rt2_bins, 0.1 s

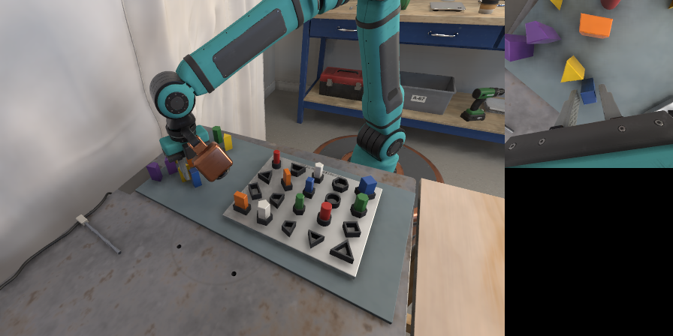R 724 -331 789, 0 0 -100, -94 34 0, 33. Camera 1021 135 1244, -58 -49 -65, -61 79 -6

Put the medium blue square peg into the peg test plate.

0 128 128 128 128 128 128 178
